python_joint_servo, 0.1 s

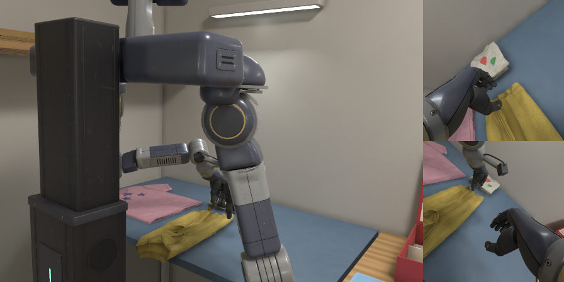R joints 65 15 -106 130 -2 -87 33, 356 -35 123, 4 12 -99, 96 26 7, 36, tips 15 21 124, 21 72 125, 4 72 125, -12 73 122, -28 75 109. L joints 45 46 -84 94 16 -72 52, 542 155 57, 3 0 -100, -100 -10 -3, 36, tips 15 -22 124, 21 -72 126, 4 -73 126, -13 -73 122, -28 -75 110. Torso joints 582. Base. Camera -479 -601 484, 78 61 -16, 62 -78 4
right.servo_j([1.134, 0.267, -1.854, 2.268, -0.029, -1.513, 0.583])
right.gripper.move(0.036)
right.move_thumb(0.015, 0.021, 0.124)
right.move_index(0.021, 0.072, 0.125)
right.move_middle(0.004, 0.072, 0.125)
right.move_ring(-0.012, 0.073, 0.122)
right.move_little(-0.028, 0.075, 0.109)
left.servo_j([0.783, 0.797, -1.466, 1.642, 0.281, -1.260, 0.912])
left.gripper.move(0.036)
left.move_thumb(0.015, -0.022, 0.124)
left.move_index(0.021, -0.072, 0.126)
left.move_middle(0.004, -0.073, 0.126)
left.move_ring(-0.013, -0.073, 0.122)
left.move_little(-0.028, -0.075, 0.110)
torso.move(0.582)
base.move(0.000, 0.000, 0.000)

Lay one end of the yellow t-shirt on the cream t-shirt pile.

right.servo_j([1.133, 0.267, -1.854, 2.268, -0.028, -1.513, 0.582])
left.servo_j([0.789, 0.787, -1.474, 1.635, 0.272, -1.246, 0.910])
left.move_thumb(0.015, -0.021, 0.125)
left.move_index(0.021, -0.073, 0.126)
